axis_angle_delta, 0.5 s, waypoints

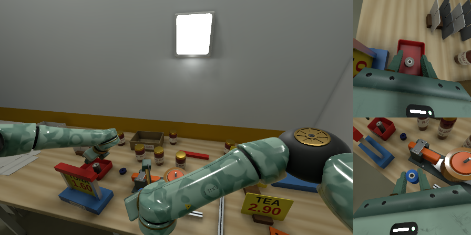R 424 182 945, 51 50 -70, 70 -71 1, 28. L 560 504 923, 13 68 -72, 98 -18 1, 46. Base. Camera 177 17 1355, 89 16 -42, 18 -98 0

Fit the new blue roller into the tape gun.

right position: 7.2 -10.4 5.7; rotation: 0.01 0.01 -1.00 23.4; gripper: 0.0
left position: 0.1 0.0 0.6; rotation: 0.78 0.53 0.34 0.2
